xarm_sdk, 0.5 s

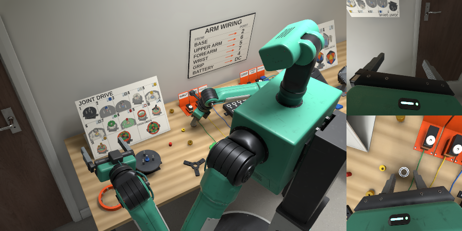R 539 -163 841, 32 4 -95, 18 -98 1, 50. L 401 468 1265, 97 -23 -7, 24 95 19, 110. Base. Camera -191 769 1996, 50 -52 -69, -72 -70 1
right.set_servo_cartesian([538.6, -162.9, 841.3, 179.1, -18.8, 10.5])
right.set_gripper_position(385)
left.set_servo_cartesian([401.3, 467.7, 1264.9, 110.8, 78.4, 97.1])
left.set_gripper_position(850)
base.move(0.0, 0.0, 0.0)

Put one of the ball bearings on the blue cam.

right.set_servo_cartesian([541.3, -161.8, 830.9, 179.8, -18.9, 9.8])
left.set_servo_cartesian([401.6, 468.3, 1264.7, 110.7, 78.4, 97.0])
base.move(0.0, -0.2, 0.0)
